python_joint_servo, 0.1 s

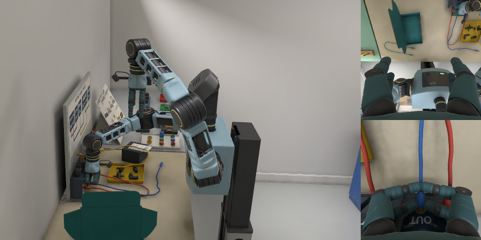R joints 83 35 -95 78 86 -79 -46, 548 -184 45, 0 1 -100, 1 100 1, 0, tips 19 -6 109, 19 7 110, -19 12 107, -19 -12 108. L joints 164 21 -116 74 -26 115 -38, 335 108 543, 0 0 -100, 0 -100 0, 112, tips 19 66 131, 19 -66 131, -19 -66 131, -19 66 131. Torso joints 752. Base. Camera 256 1503 1032, -6 -93 -35, -100 3 6
right.servo_j([1.442, 0.613, -1.666, 1.365, 1.501, -1.376, -0.801])
right.gripper.move(0.000)
right.move_thumb(0.019, -0.006, 0.109)
right.move_index(0.019, 0.007, 0.110)
right.move_middle(-0.019, 0.012, 0.107)
right.move_ring(-0.019, -0.012, 0.108)
left.servo_j([2.858, 0.361, -2.016, 1.286, -0.457, 2.014, -0.662])
left.gripper.move(0.112)
left.move_thumb(0.019, 0.066, 0.131)
left.move_index(0.019, -0.066, 0.131)
left.move_middle(-0.019, -0.066, 0.131)
left.move_ring(-0.019, 0.066, 0.131)
torso.move(0.752)
base.move(0.000, 0.000, 0.000)

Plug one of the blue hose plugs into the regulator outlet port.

right.servo_j([1.441, 0.625, -1.669, 1.390, 1.499, -1.378, -0.788])
right.move_thumb(0.019, -0.002, 0.106)
right.move_index(0.019, 0.001, 0.106)
right.move_middle(-0.019, 0.009, 0.106)
right.move_ring(-0.019, -0.009, 0.106)
left.servo_j([2.863, 0.364, -2.014, 1.291, -0.454, 2.014, -0.659])
